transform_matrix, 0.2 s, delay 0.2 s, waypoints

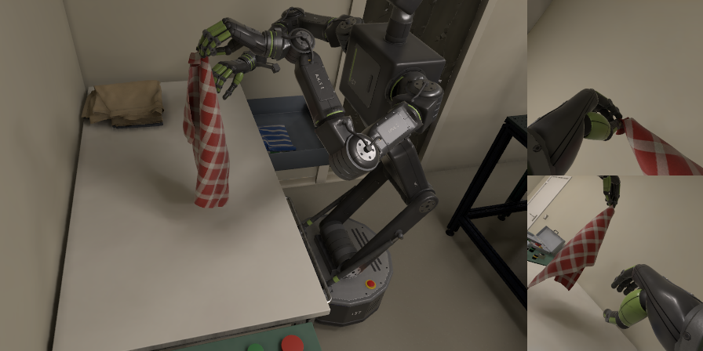R 514 -158 1063, 58 46 -67, 53 41 74, 43, tips 14 18 124, 21 76 126, 4 76 126, -13 77 122, -28 79 109. L 607 121 1339, 85 0 -52, -51 14 -85, 0, tips 15 -47 122, 22 -58 125, 4 -51 123, -13 -51 122, -28 -53 109. Base. Camera 737 1011 1759, -24 -71 -66, -96 26 6
right matrix: -0.619 0.526 0.584 0.514 0.786 0.411 0.462 -0.158 0.003 0.745 -0.667 1.063; gripper: 0.043; thumb: 0.014 0.018 0.124; index: 0.021 0.076 0.126; middle: 0.004 0.076 0.126; ring: -0.013 0.077 0.122; little: -0.028 0.079 0.109
left matrix: -0.073 -0.514 0.855 0.607 -0.990 0.141 0.000 0.121 -0.121 -0.846 -0.519 1.339; gripper: 0.000; thumb: 0.015 -0.047 0.122; index: 0.022 -0.058 0.125; middle: 0.004 -0.051 0.123; ring: -0.013 -0.051 0.122; little: -0.028 -0.053 0.109
base: 0.000 0.000 0.000

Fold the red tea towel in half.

right matrix: -0.619 0.525 0.584 0.513 0.786 0.411 0.462 -0.159 0.003 0.745 -0.667 1.063; gripper: 0.042; thumb: 0.015 0.018 0.124; index: 0.021 0.074 0.126; middle: 0.004 0.075 0.125
left thumb: 0.018 -0.061 0.115; index: 0.021 -0.045 0.121; middle: 0.004 -0.050 0.122; ring: -0.013 -0.052 0.122; little: -0.028 -0.054 0.109
base: 0.000 -0.001 0.000
